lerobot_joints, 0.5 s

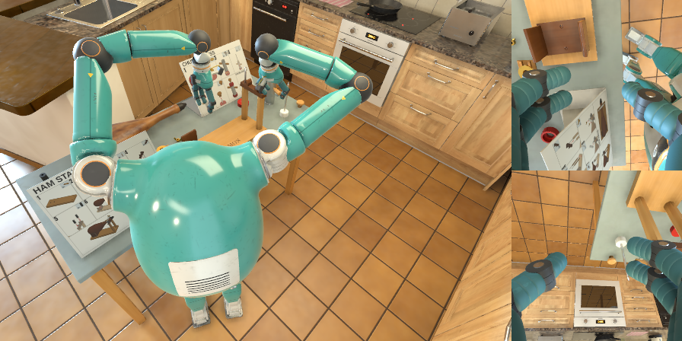R joints 111 97 -67 129 -79 106 -168, 354 -343 1178, 30 -28 -91, 72 70 2, 52, tips 0 -35 145, 12 34 146, -12 34 146. L joints 134 30 -89 86 -53 84 -78, 365 -83 1148, 1 0 -100, -93 -38 -1, 43, tips 0 31 145, 12 -30 146, -12 -29 146. Torso joints 481. Base. Camera -530 -21 1788, 63 -19 -75, -24 -97 5
{"right_j1.pos": 111.4, "right_j2.pos": 96.6, "right_j3.pos": -66.9, "right_j4.pos": 129.1, "right_j5.pos": -78.9, "right_j6.pos": 105.6, "right_j7.pos": -168.1, "right_grip.pos": 41, "right_thumb_x.pos": 0.0, "right_thumb_y.pos": -35.0, "right_thumb_z.pos": 145.3, "right_index_x.pos": 11.5, "right_index_y.pos": 33.7, "right_index_z.pos": 146.3, "right_middle_x.pos": -11.5, "right_middle_y.pos": 33.7, "right_middle_z.pos": 146.3, "left_j1.pos": 133.9, "left_j2.pos": 29.9, "left_j3.pos": -88.5, "left_j4.pos": 86.5, "left_j5.pos": -53.0, "left_j6.pos": 83.6, "left_j7.pos": -77.6, "left_grip.pos": 34, "left_thumb_x.pos": 0.0, "left_thumb_y.pos": 30.8, "left_thumb_z.pos": 145.2, "left_index_x.pos": 11.5, "left_index_y.pos": -29.9, "left_index_z.pos": 146.4, "left_middle_x.pos": -11.5, "left_middle_y.pos": -29.5, "left_middle_z.pos": 146.3, "t1.pos": 481.3, "forward.pos": 0.0, "left.pos": 0.0, "turn_left.pos": 0.0}

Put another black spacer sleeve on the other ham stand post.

{"right_j1.pos": 111.5, "right_j2.pos": 96.6, "right_j3.pos": -66.9, "right_j4.pos": 129.1, "right_j5.pos": -78.8, "right_j6.pos": 105.7, "right_j7.pos": -168.0, "right_grip.pos": 41, "right_thumb_x.pos": 0.0, "right_thumb_y.pos": -35.3, "right_thumb_z.pos": 145.4, "right_index_x.pos": 11.5, "right_index_y.pos": 33.6, "right_index_z.pos": 146.4, "right_middle_x.pos": -11.5, "right_middle_y.pos": 33.6, "right_middle_z.pos": 146.4, "left_j1.pos": 129.6, "left_j2.pos": 47.9, "left_j3.pos": -97.2, "left_j4.pos": 98.9, "left_j5.pos": -56.5, "left_j6.pos": 78.8, "left_j7.pos": -70.7, "left_grip.pos": 34, "left_thumb_x.pos": 0.0, "left_thumb_y.pos": 30.9, "left_thumb_z.pos": 145.2, "left_index_x.pos": 11.5, "left_index_y.pos": -30.1, "left_index_z.pos": 146.4, "left_middle_x.pos": -11.5, "left_middle_y.pos": -29.7, "left_middle_z.pos": 146.3, "t1.pos": 481.0, "forward.pos": 0.0, "left.pos": -0.1, "turn_left.pos": 0.0}
